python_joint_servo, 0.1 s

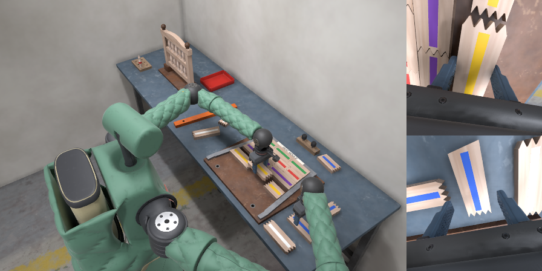R joints 87 64 -93 121 -94 85 -36, 650 -316 818, 0 1 -100, -100 -5 0, 73. L joints 81 33 -87 115 82 -92 -6, 659 13 815, 1 1 -100, -100 -5 -1, 54. Torso joints 538. Camera -51 -843 2068, 32 66 -68, 88 -48 -6
right.servo_j([1.522, 1.117, -1.627, 2.111, -1.644, 1.489, -0.623])
right.gripper.move(0.073)
left.servo_j([1.421, 0.571, -1.514, 2.002, 1.431, -1.603, -0.096])
left.gripper.move(0.054)
torso.move(0.538)

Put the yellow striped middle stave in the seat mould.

right.servo_j([1.524, 1.124, -1.626, 2.109, -1.643, 1.492, -0.633])
left.servo_j([1.420, 0.559, -1.516, 2.006, 1.432, -1.601, -0.080])
left.gripper.move(0.041)
torso.move(0.537)
